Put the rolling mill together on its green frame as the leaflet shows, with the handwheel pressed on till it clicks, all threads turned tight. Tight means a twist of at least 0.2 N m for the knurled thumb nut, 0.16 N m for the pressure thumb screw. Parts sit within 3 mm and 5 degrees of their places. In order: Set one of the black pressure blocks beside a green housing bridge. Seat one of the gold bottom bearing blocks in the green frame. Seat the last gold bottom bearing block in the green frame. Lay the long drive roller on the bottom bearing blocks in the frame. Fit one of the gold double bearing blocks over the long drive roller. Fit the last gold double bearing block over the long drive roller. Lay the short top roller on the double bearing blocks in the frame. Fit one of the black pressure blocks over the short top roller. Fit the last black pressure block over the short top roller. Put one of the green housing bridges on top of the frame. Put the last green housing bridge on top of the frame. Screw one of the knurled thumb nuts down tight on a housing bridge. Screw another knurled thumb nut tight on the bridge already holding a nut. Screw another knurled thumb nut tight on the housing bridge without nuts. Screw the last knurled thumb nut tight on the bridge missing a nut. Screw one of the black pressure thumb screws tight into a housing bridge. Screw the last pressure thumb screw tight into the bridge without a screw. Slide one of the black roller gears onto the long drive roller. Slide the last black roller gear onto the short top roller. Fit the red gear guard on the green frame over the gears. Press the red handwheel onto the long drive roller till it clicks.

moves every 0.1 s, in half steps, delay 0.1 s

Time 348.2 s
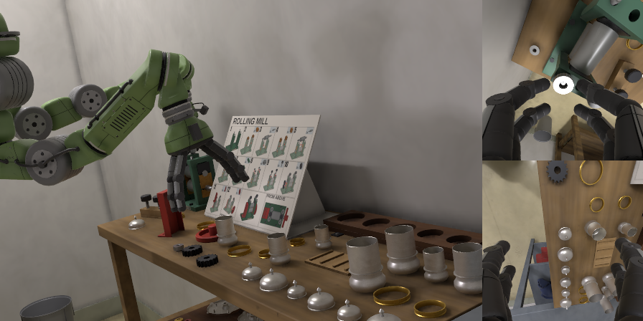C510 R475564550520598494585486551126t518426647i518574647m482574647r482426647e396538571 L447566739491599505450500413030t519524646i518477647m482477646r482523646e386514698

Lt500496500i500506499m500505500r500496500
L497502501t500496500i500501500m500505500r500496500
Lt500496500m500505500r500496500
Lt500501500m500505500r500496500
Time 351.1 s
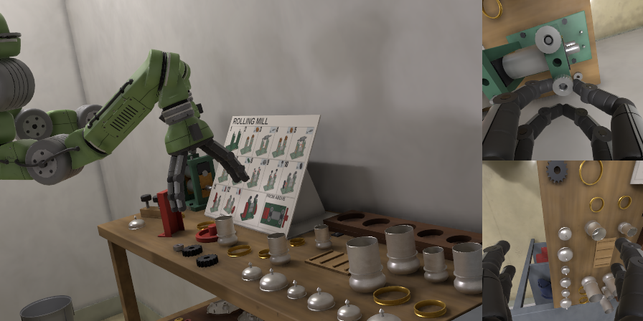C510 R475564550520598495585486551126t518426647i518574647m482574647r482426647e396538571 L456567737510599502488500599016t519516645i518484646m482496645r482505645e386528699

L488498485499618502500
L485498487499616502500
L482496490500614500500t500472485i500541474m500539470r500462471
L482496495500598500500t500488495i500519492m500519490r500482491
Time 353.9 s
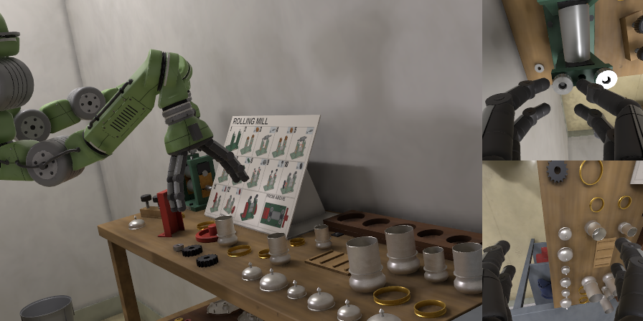C510 R475564550520598495585485551126t518426647i518574647m482574647r482426647e396538570 L449566740495599509412500453032t519524646i518476647m482476646r482524647e385515697

L488500492500426500500t500499500i500502500m500501500r500499500e508496506
L493500495500458500500t500496500i500506500m500505500r500495500e505498503
hold
L496502499t500496500i500506500m500505500r500495500
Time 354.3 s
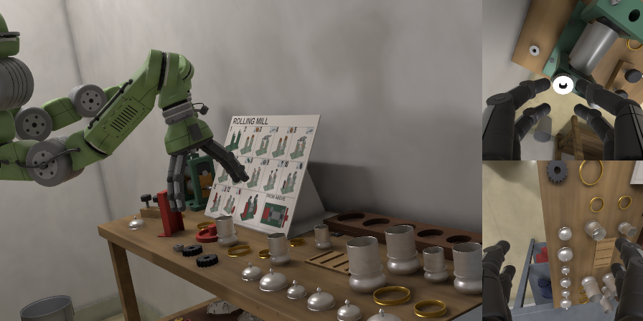C510 R475564550520598495585485551126t518426647i518574647m482574647r482426647e396538570 L447566739491599505450500413029t519523646i518478647m482477646r482523647e386514698

L496502499t500496500i500506500m500505500r500495500
Lt500496500i500501499m500505500r500495500
L497500501500502500500t500501500m500505500r500495500
Lm500505500r500495500
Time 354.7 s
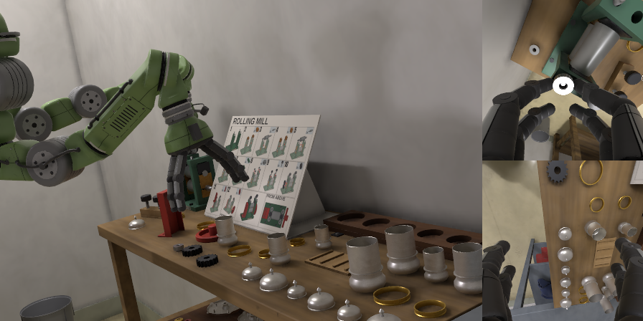C510 R475564550520598495585485551126t518426647i518574647m482574647r482426647e396538570 L447566739491599505451500413021t519519647i518482647m482484647r482517647e386514698

Li500501500m500505500r500495500
Li500500501m500505500r500495500
L497500498500502500500m500505500r500495500
Lm500505500r500495500
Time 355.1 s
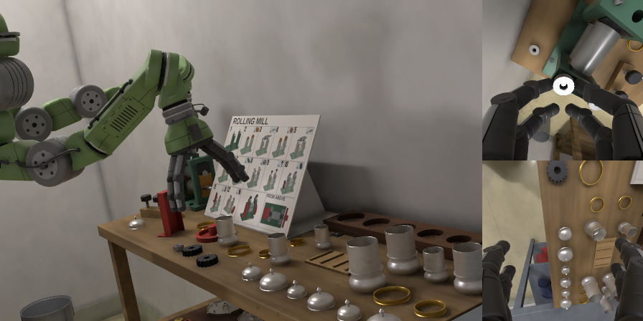C510 R475564550520598495585485551126t518426647i518574647m482574647r482426647e396538570 L447566739491599505450500413023t519520646i518481647m482489647r482511647e386514698

Li500500499m500505500r500495500
L497498501t500490496i500517493m500514493r500486493
Lt500476489i500535481m500530479r500469479
Lt500467481i500547467m500542463r500458463
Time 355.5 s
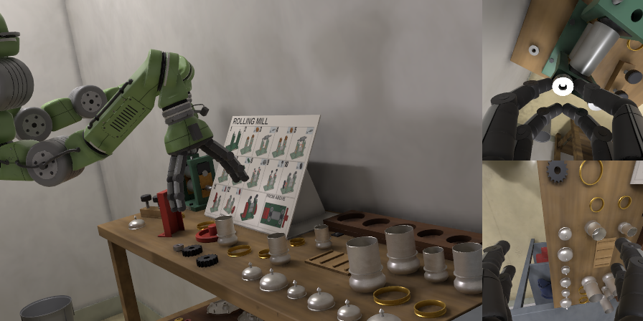C510 R475564550520598495585485551126t518426647i518574647m482574647r482426647e396538570 L447567739491599505449500414020t519519646i518482646m482494647r482506647e386514698

Lt500467481i500546467r500458464
Lm500541465
hold
Lt499468481
L497494498
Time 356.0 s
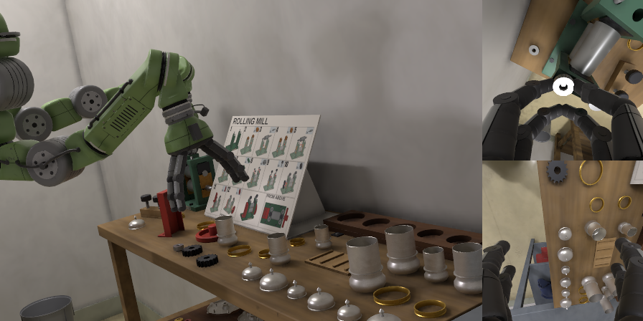C510 R475564550520598495585485551126t518426647i518574647m482574647r482426647e396538570 L447567739491599505449500414016t519517645i518485646m482496645r482504645e386514698

hold
hold
L496494499
hold
